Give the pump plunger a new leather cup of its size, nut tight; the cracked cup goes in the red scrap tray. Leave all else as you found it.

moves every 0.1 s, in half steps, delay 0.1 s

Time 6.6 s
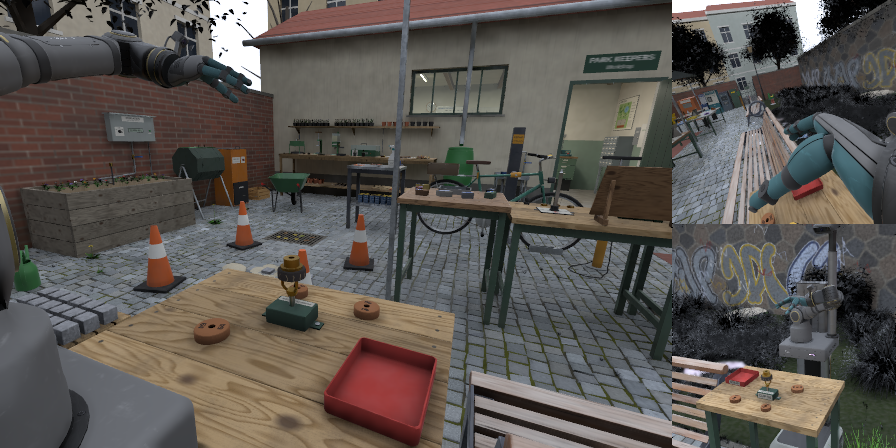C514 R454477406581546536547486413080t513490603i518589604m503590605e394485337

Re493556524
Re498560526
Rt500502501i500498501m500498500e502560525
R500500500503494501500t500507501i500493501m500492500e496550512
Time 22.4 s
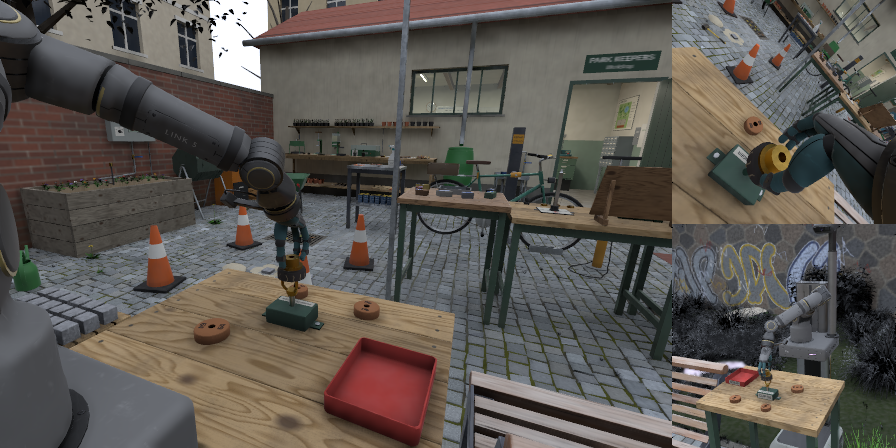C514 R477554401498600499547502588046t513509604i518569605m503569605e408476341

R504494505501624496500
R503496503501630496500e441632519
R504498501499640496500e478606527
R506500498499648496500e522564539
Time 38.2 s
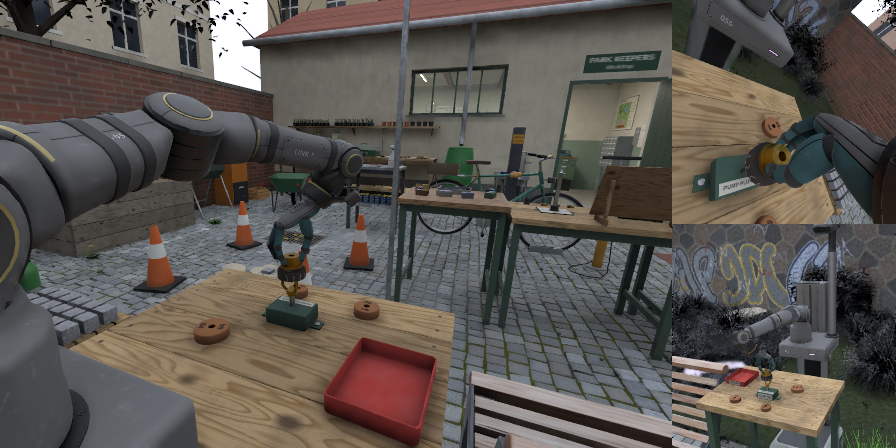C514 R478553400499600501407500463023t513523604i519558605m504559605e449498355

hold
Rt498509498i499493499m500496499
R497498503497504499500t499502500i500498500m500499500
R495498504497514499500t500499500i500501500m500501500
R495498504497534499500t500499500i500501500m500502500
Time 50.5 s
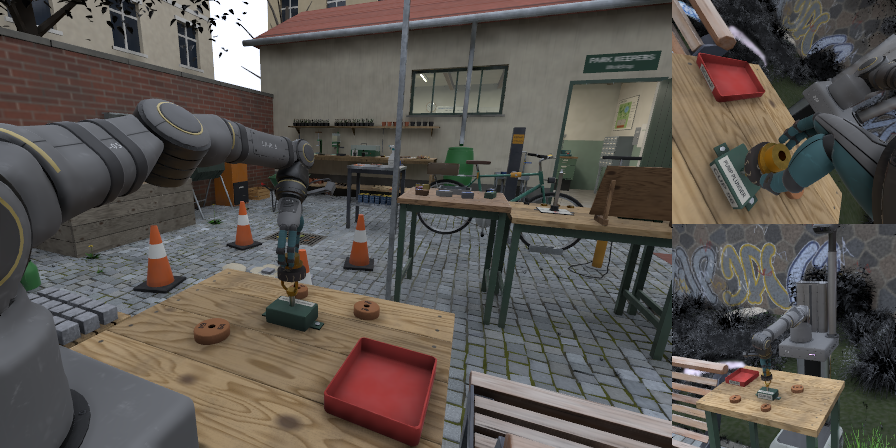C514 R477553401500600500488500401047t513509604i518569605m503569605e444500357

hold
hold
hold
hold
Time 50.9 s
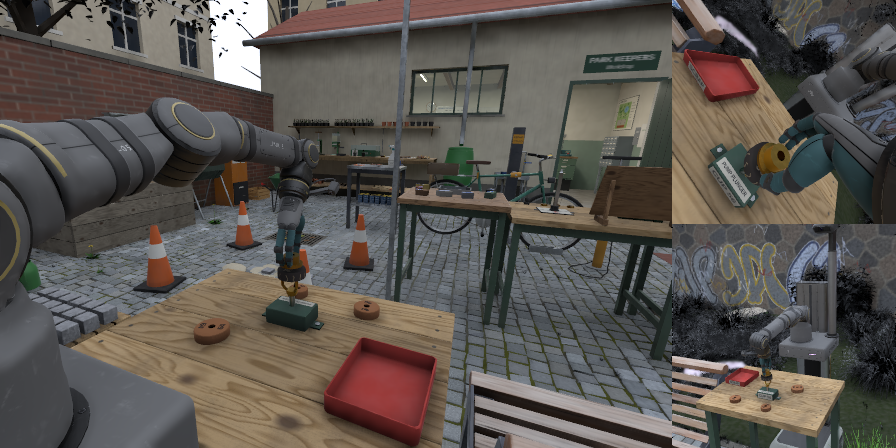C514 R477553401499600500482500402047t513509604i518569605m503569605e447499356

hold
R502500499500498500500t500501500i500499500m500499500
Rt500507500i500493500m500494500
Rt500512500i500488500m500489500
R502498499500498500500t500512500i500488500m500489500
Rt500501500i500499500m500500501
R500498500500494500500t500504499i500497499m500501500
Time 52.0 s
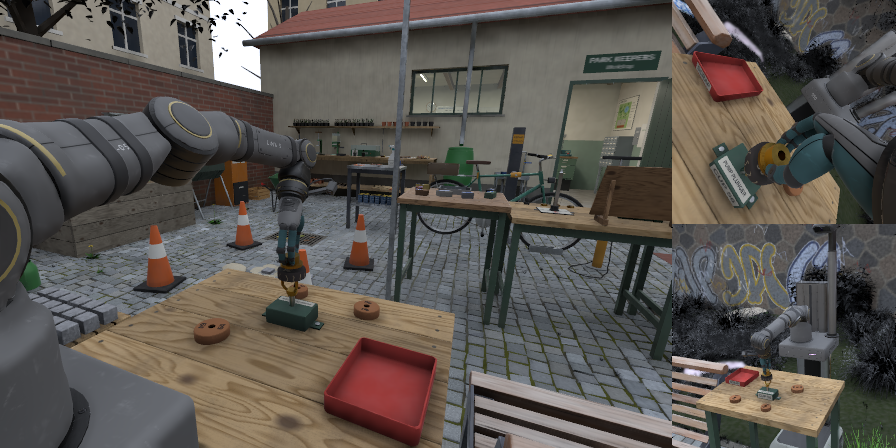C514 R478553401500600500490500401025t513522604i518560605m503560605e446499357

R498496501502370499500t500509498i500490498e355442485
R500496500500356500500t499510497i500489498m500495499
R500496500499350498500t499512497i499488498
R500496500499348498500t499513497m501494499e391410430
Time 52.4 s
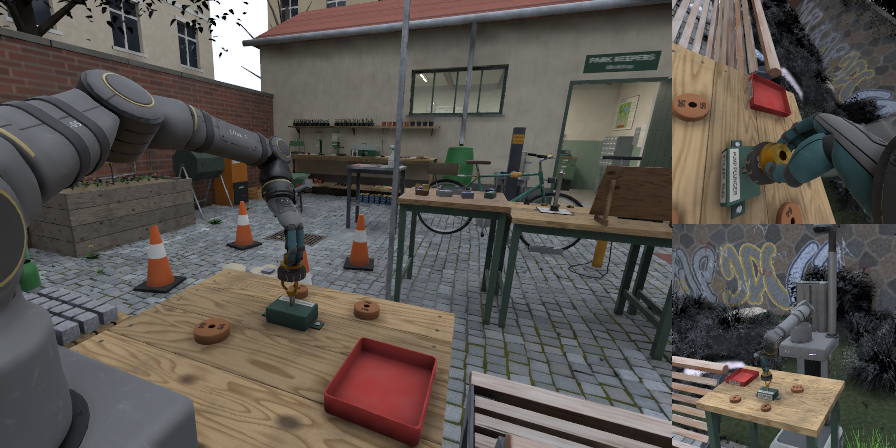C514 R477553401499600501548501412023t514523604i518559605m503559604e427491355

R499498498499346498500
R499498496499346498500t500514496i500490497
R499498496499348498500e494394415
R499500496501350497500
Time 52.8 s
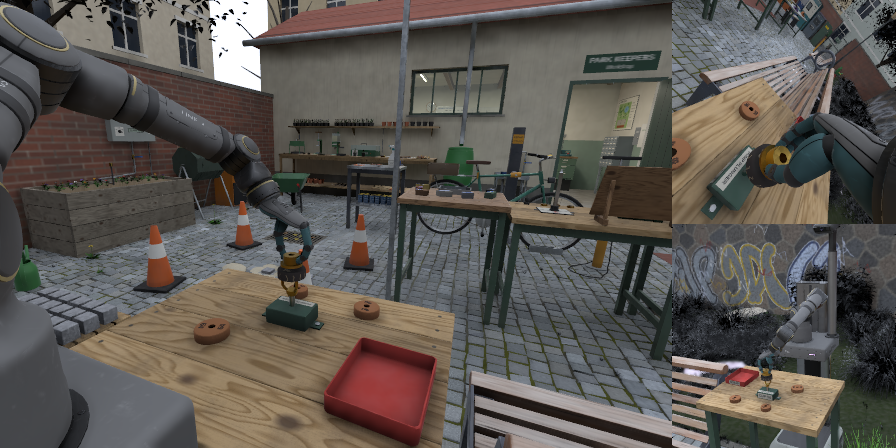C514 R477553402499600500597501476023t513522604i517556605m503558605e412477344

R499502496502352499500
R499502496503356501500
R499498498502384499500
R501498497502416499500
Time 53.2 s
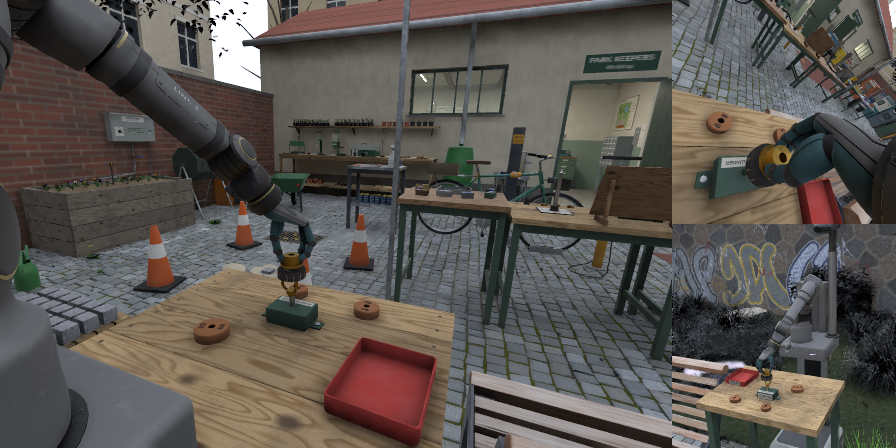C514 R477553401498600499585502553022t514522604i518556605m504558605e421461332

R502498499501444497500
R504498499502456499500
R504498499502462499500t498515496i499492498m500496499
R504498499503464501500
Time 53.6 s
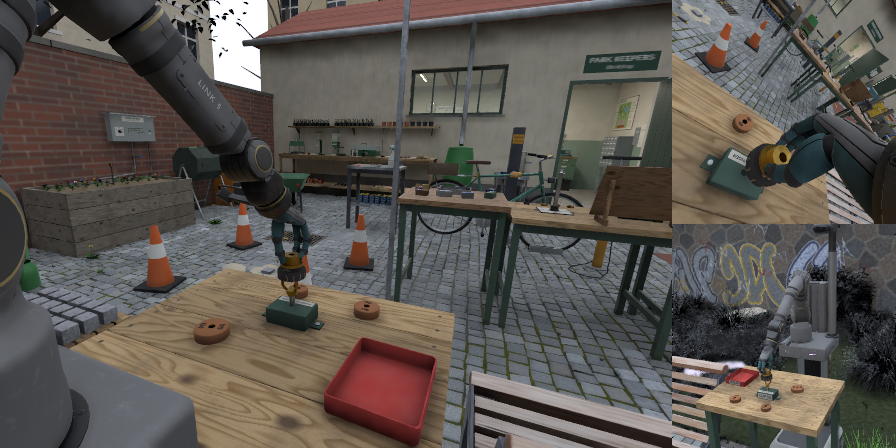C514 R476553401500600499557501582022t514522604i518557605m504558605e433455326

R504498501502464499500
R504498501501462502500
R504500501501438502500e515508514
R504500501501404502500e514524535
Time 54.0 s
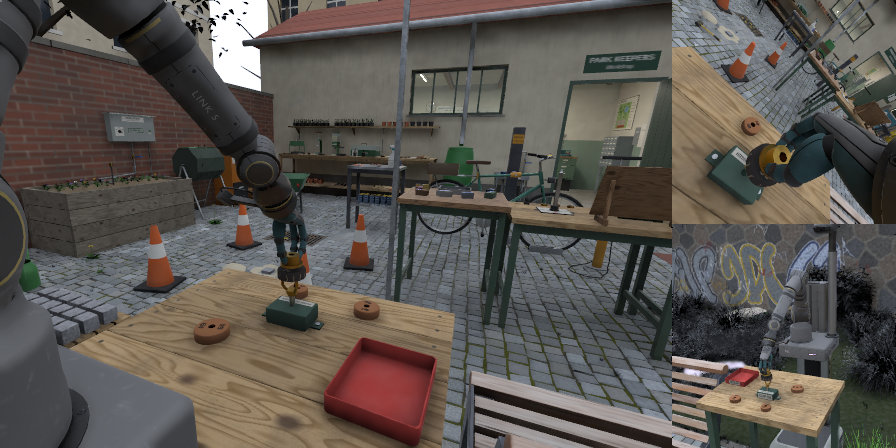C514 R476553401500600500539500592023t514522604i518557605m503559605e435455326

R505498502503374501500t497513496m500495498e511544562
R507498502504358501500e509568586
R508498504504352501500e509592603
R508496504504350501500e512614608
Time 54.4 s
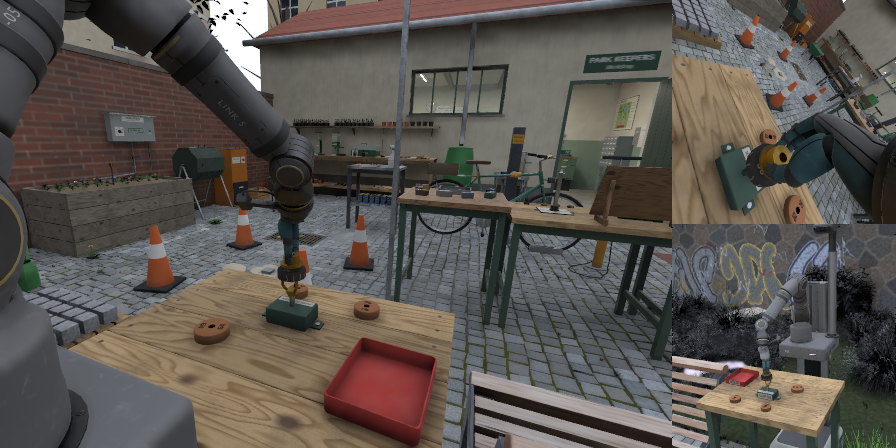C514 R476553400500600499483501599023t514522604i518557605m503558605e437460333

R508496504503348501500e519632603
R505498502501346502500
R503500503501346502500t494515496i500492498m501498500e555616559
R503500501499348503500t493516495
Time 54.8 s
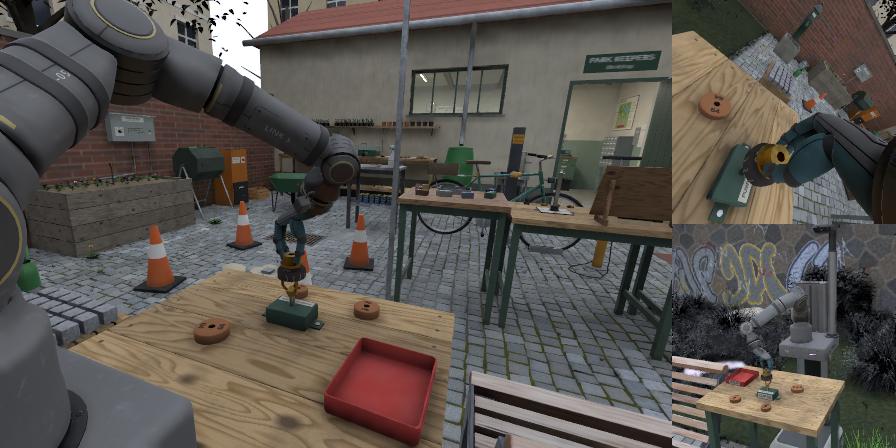C514 R477552401501600501417500555023t516521604i518557605m503557604e439478349

R503500501499372503500
R501498502499402503500e538568517
R499496503499438503500t496514496m500495498
R499494503498462501500
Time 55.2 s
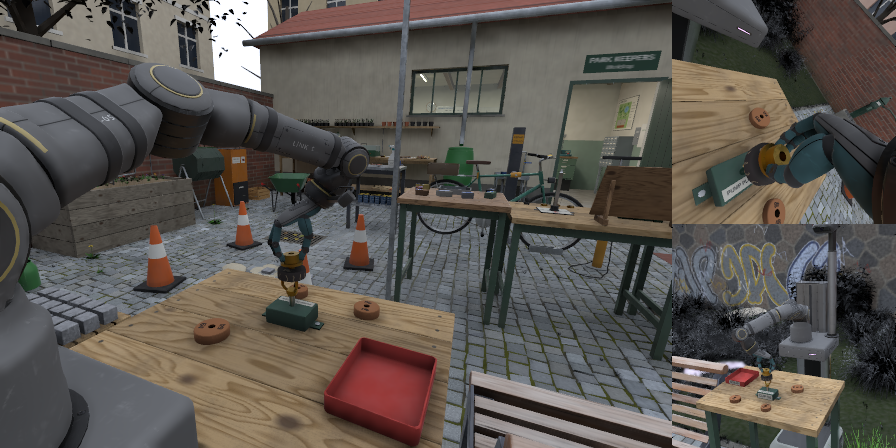C514 R478552400500600501401500486023t512523604i519558605m504559605e448491354

R499492503498480501500
Rt499513496m500494498
hold
hold
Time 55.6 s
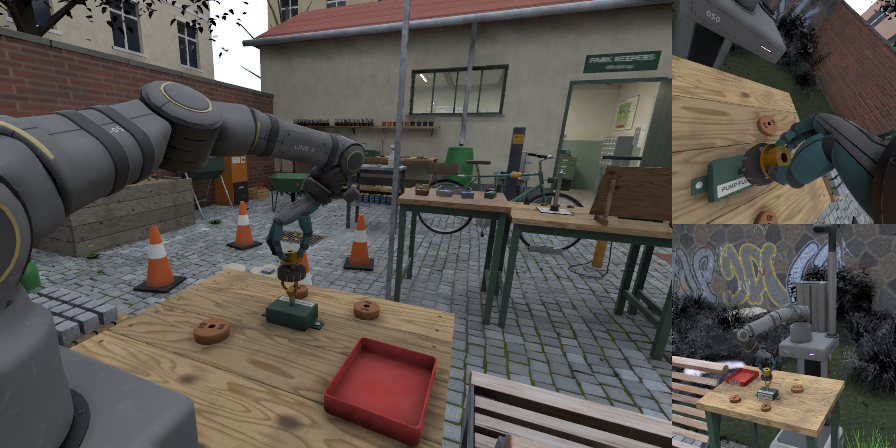C514 R477551401500600500405500470022t509523603i519557605m504560605e449495355

Rt504513497m500493498
hold
hold
R500492500e496504501
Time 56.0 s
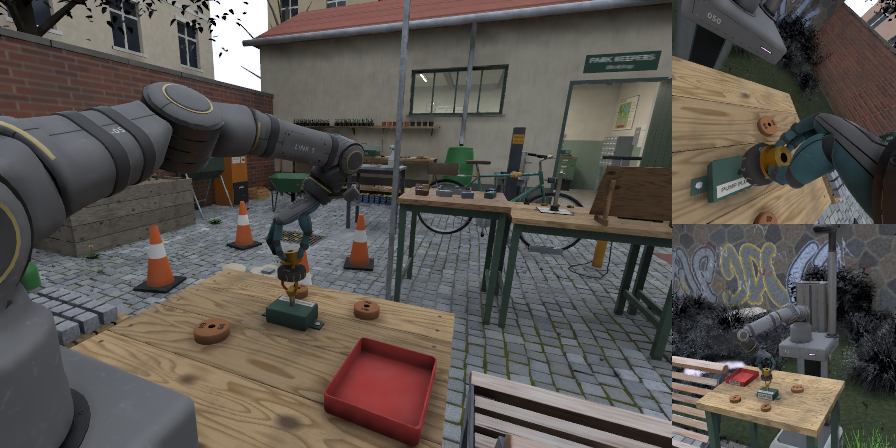C514 R477551401500600500405500470023t510522604i519557605m503559605e449495355

R500482500
R496460501500506500500
R491438503500516500500
R464444513500542500500t503514496
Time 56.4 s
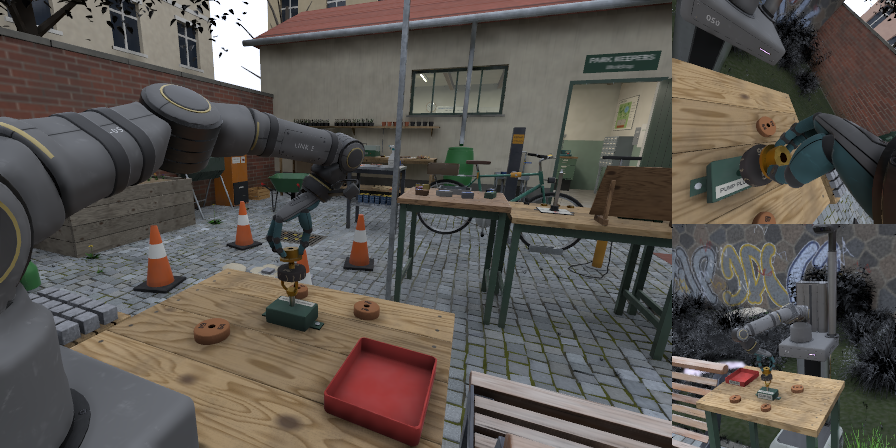C514 R477549401500600500404499470023t511522604i519557605m503559605e449495355

R432476524500574500500
R404524534500600500500
R392564538501618502500e378444479
R392592538501626502500e376456472
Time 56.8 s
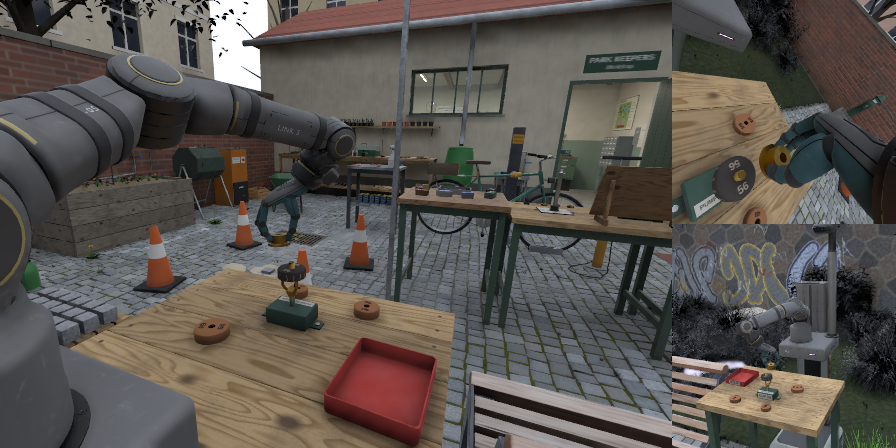C514 R469544404500600500400500502023t512522604i519557605m503559605e439487353

R394604535499630503500e376468467
R405614531498624501500e385486468
R420618526498614501500
R446616515498590501500
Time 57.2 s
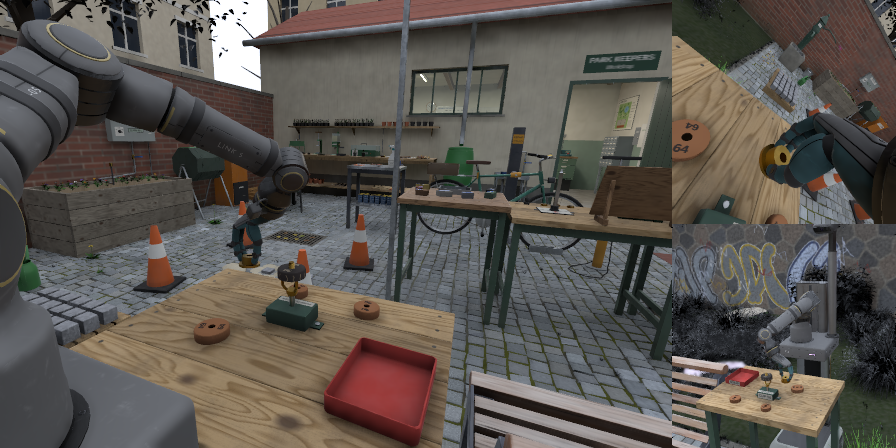C514 R452560411499600501424499565023t512522604i519557605m503559605e420481349

R468606507500560500500t503514496
R486584503499532498500
R496562501499514498500
R498542501
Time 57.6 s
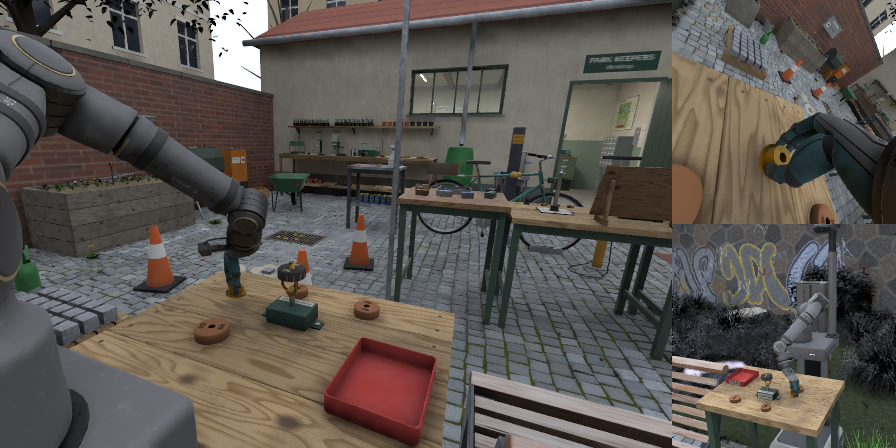C514 R444577413499600500456500590023t513522604i519557605m503559605e411485348

R500528500
R500518500
R502508499
hold
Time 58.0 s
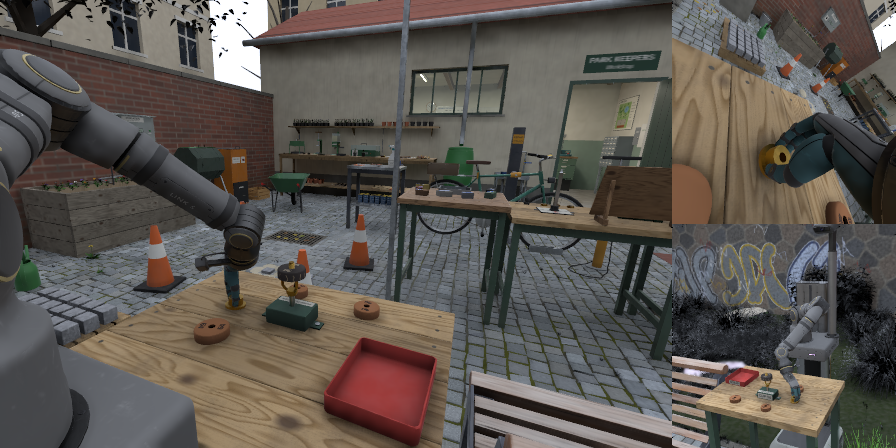C514 R444583413500600500458500591023t513522604i519557605m503559605e411489350

hold
hold
hold
Rt501509498i499494499m500497499
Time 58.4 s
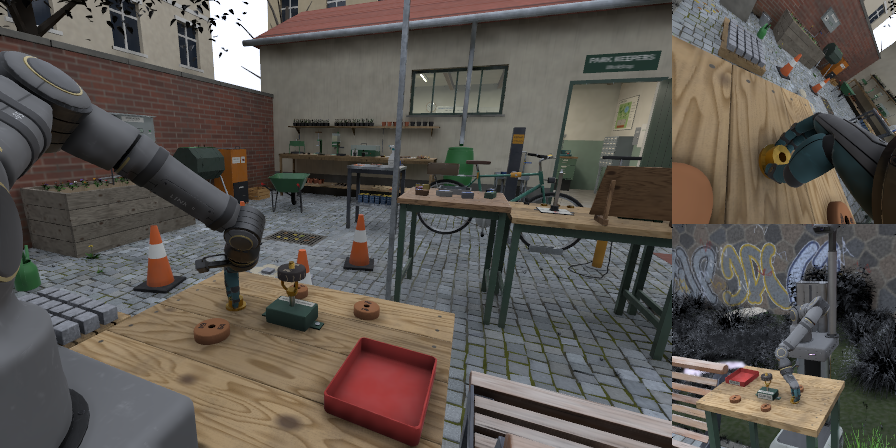C514 R444583413500600500457500590022t514522604i519557605m503558605e411489350

Rt500502500i500499500m500499500
Rt500499500i500501500m500501500
R502498499t500499500i500501500m500502500
R502488499t500499500i500502500m500502500
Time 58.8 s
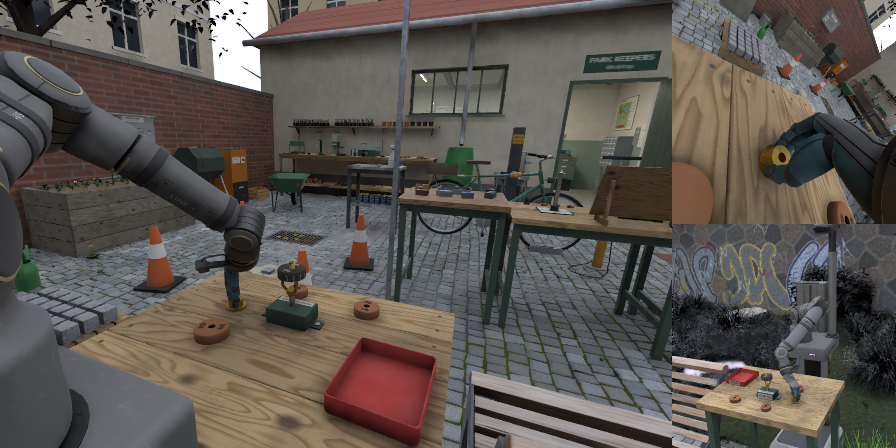C514 R444583413500600500457500590025t514520605i519558605m503559605e411489350

R502474499500502500500t500498500i500503500m500503500
R502448499501510502500t500493500i500507500m500507500
R506422498499526504500t499488500i500512500m500512500
R513402495498556511500t499483500i499516500m500516500
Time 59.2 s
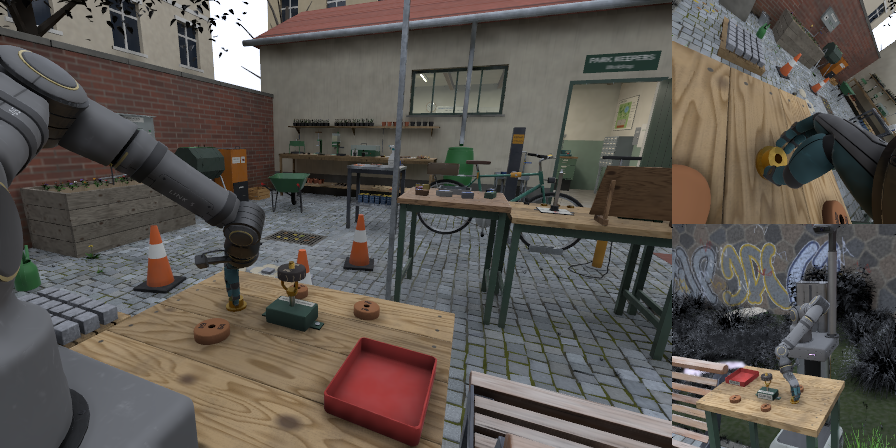C514 R444580413500600500459500591031t514518604i519561605m503563605e410487349

R525394491496588518500t499484500i499515500m500514500e480418437
R538396487497612522500t500489500e479418429
R548404481500626525500
R561414474507630525500
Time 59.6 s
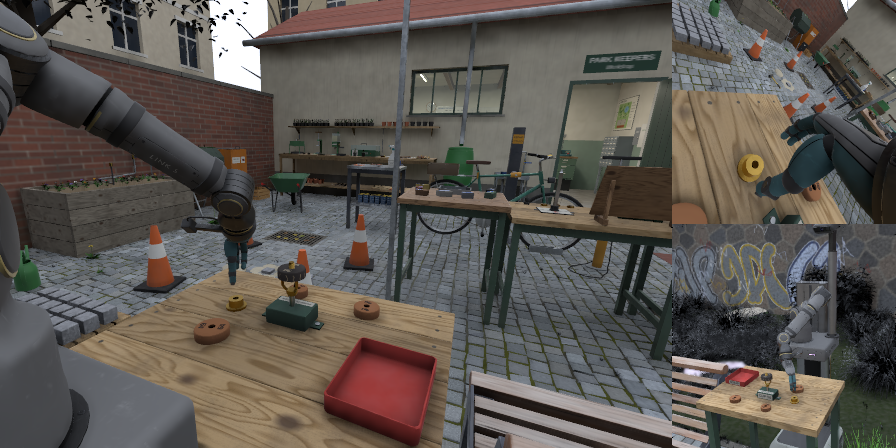C514 R447564412492600500496500600066t512500605i518579606m503579605e407475340

R570424469510632524500
R579436466514634521500
R586444466517634517500
R589454464522634514500
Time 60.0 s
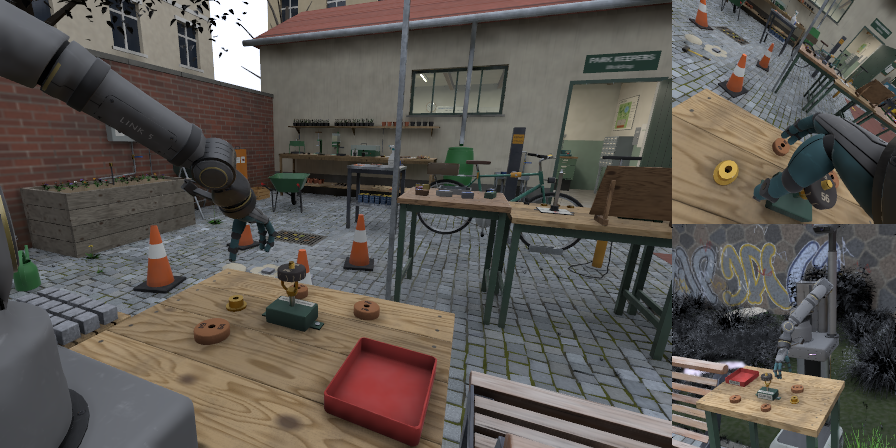C514 R456552408483598513563501578070t513498605i518580606m503580605e403468330

R589464464524632508500
R585496464523620505500
R576530469519602500500e463612539
R553558477512570498500e490570533
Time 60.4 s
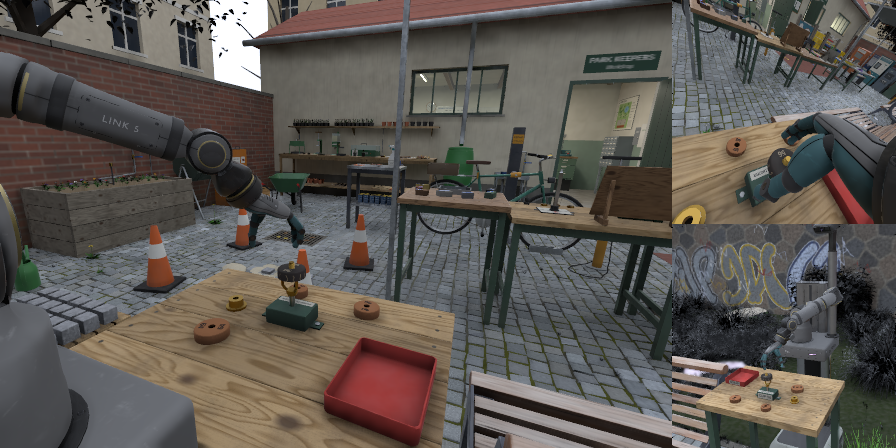C514 R470546403492594533598501519070t513498605i518580606m503581605e390483331

R531568487e506530523
R514562493e512508517
R506546498502506499500e512498511
R502528499e506500506
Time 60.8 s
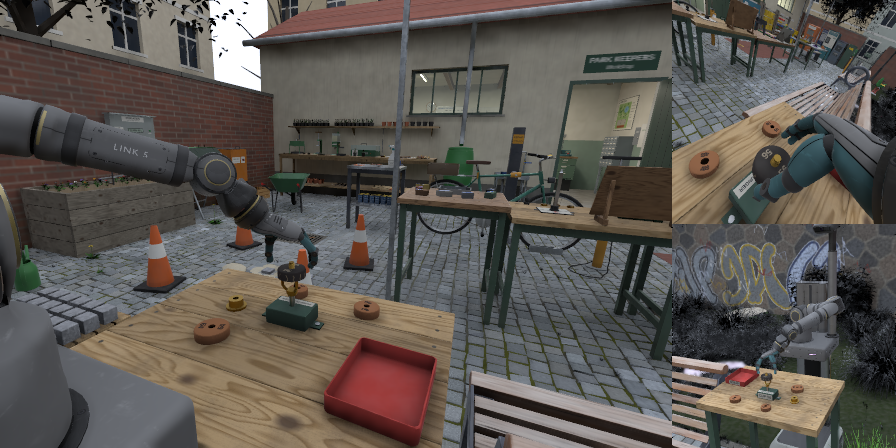C514 R477555400504592539599500489070t513498605i518580606m503581605e390491336

hold
hold
hold
hold
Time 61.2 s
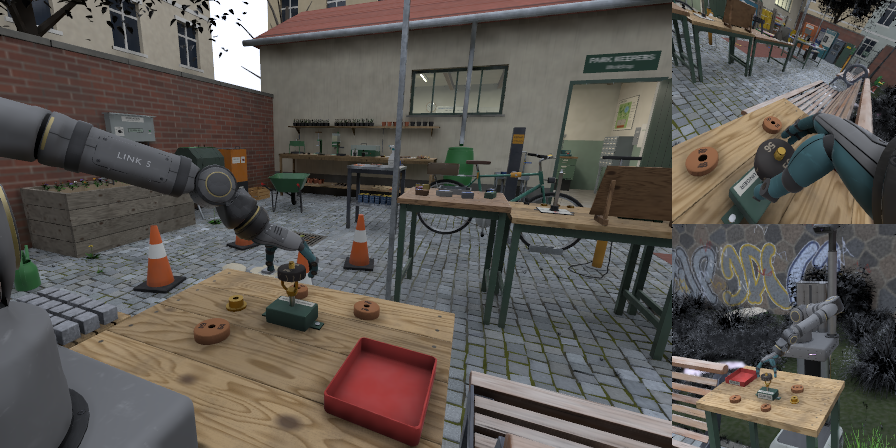C514 R477559400505592539599500488070t513498605i518580606m503581605e390491337

Rt500502500i500498500m500497500
R503498501500498500500t500508500i500493500m500491500
Rt500511500i500489500m500488500
Rt500511500i500489500m500488500
R502500499t500510500i500490500m500495500
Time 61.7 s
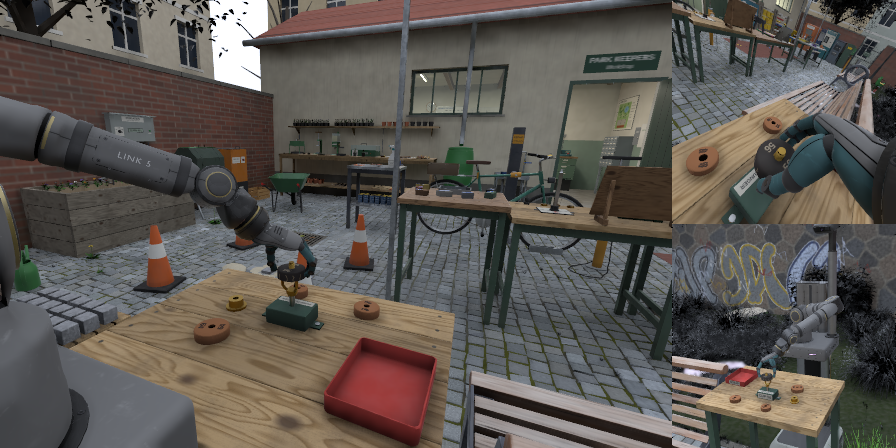C514 R477559401504592539599500489053t513506605i518572606m503571605e391491337

Rt500501500i500501500m501500500
Rt500507500i500498500m500498500
R500498500t501513499i500493499m500496499
R502490499m500495499
R502478499t500514498i499489499m500492499
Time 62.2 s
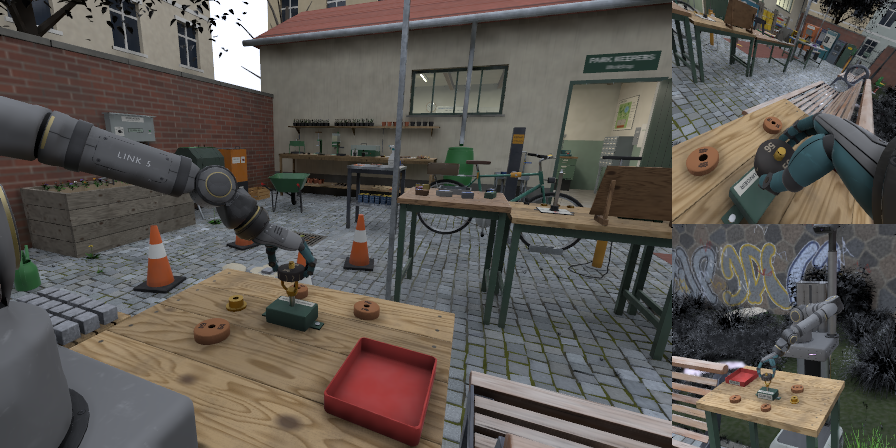C514 R477559400504592539599500489049t513509605i518570605m503570605e391491337

R502454499t500514498m500492499
R503432497500502500500t500515498
R511410488500506500500
R524402472501514502500i500490499
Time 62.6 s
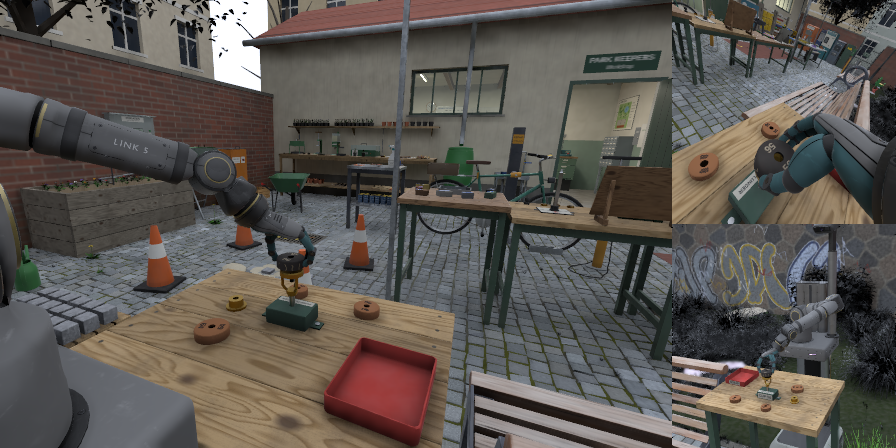C514 R477551400505592539599500488049t513508604i517569605m503569605e390489335

R550426442501526502500
R573464413498540501500
R590504394498550501500
R598530385498556501500
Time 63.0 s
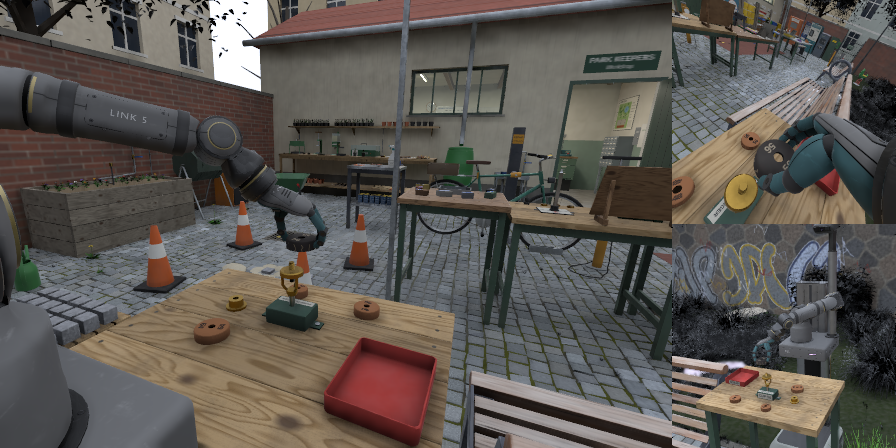C514 R485541391510592538597501474049t513508604i518569605m503569605e390486334

R599544383500558500500e539516544
R598552381500558500500e549514549
R598554381500558500500e562504550
R595558384499558498500e570516556
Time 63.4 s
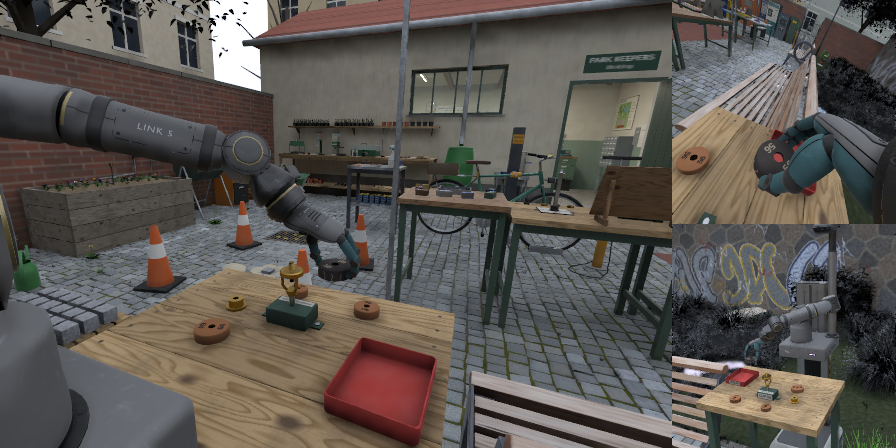C514 R501548373521592534584501445049t513507604i518569605m503569605e395488340

R586572396498554501500e577522556
R573586411497548499500e580530553
R553594435498538501500e570526543
R534592458500526500500e558526533
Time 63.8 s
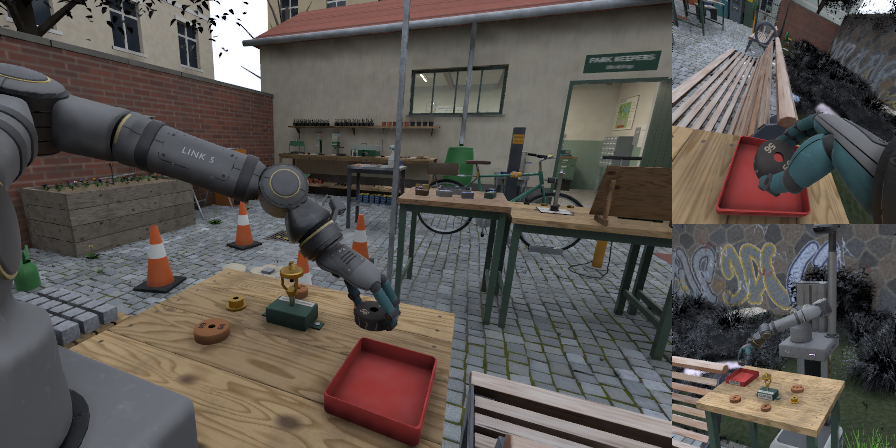C514 R514559357529592526565501424049t513507604i518569605m503569605e407491349

R517576477e540524522
R507556491e522522514
R503532497e509514507
Re503508503
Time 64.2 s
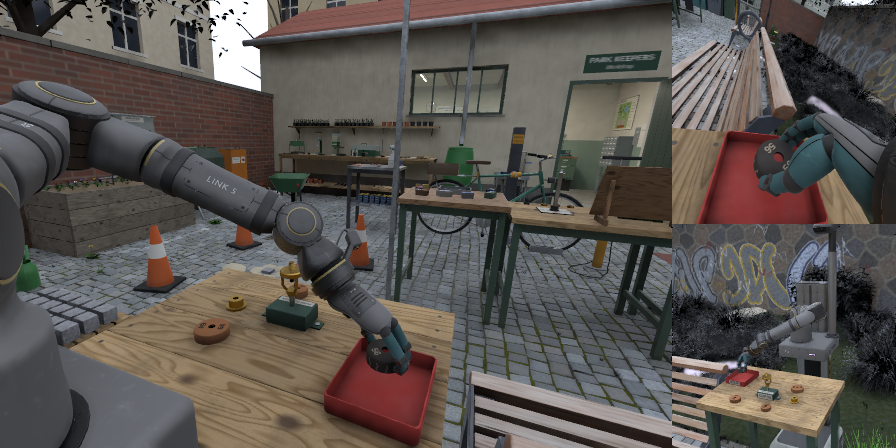C514 R517571353532592523558501419049t513507604i518569605m503569605e415495353

R500506500
hold
hold
hold
R502508499e507498502
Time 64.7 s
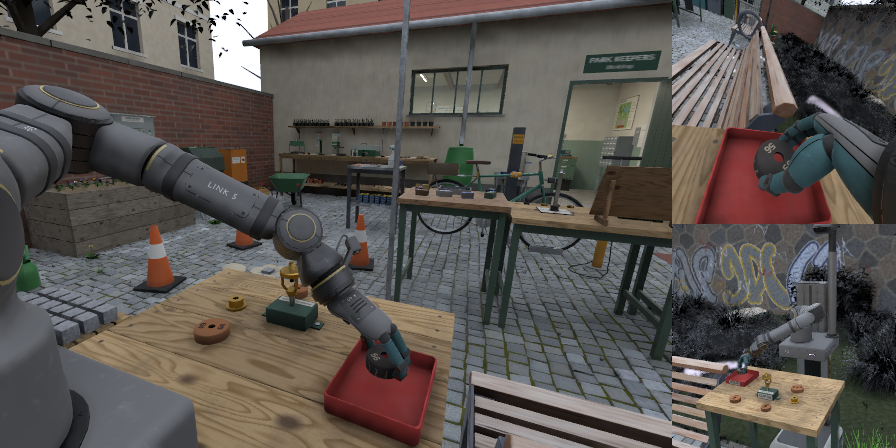C514 R517572353532592523558501419049t513507604i518569605m503569605e415496354

R502518499e510498503
R503532501e519502506
R503542501e520510508
R503542501
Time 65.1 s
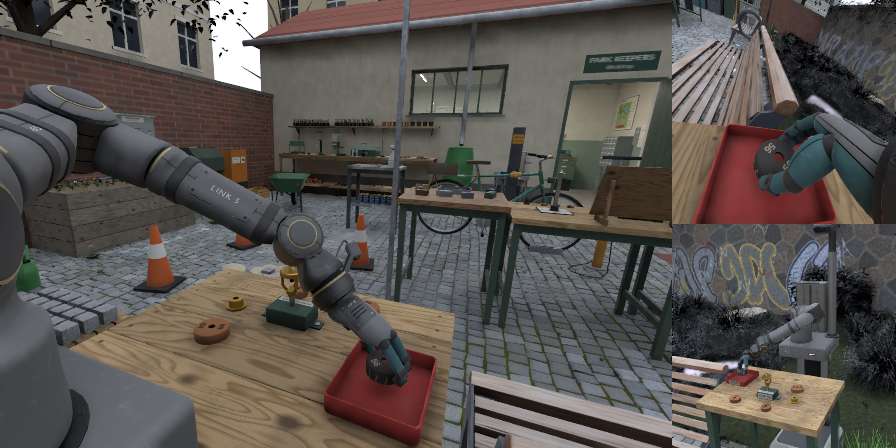C514 R517575353531592523558501419049t513507604i518569605m503569605e416496354

R502536499
R500528500
R500520500
hold
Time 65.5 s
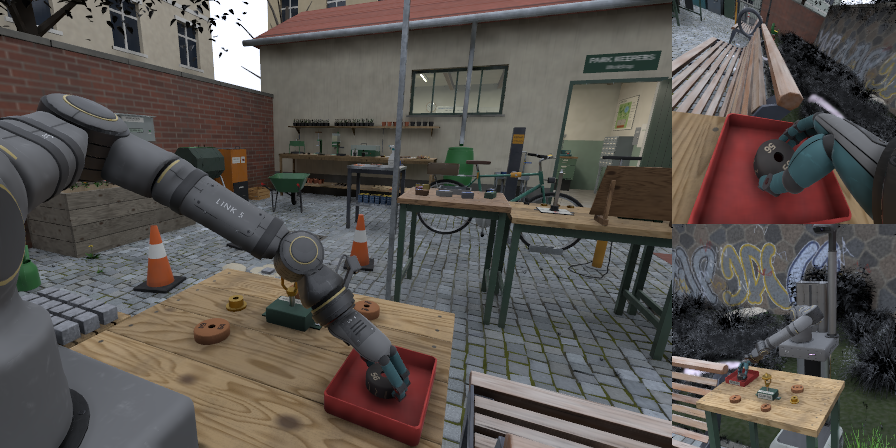C514 R518581353532592523558501419049t513507604i518569605m503569605e418499355

R502506499
R502502499
hold
hold
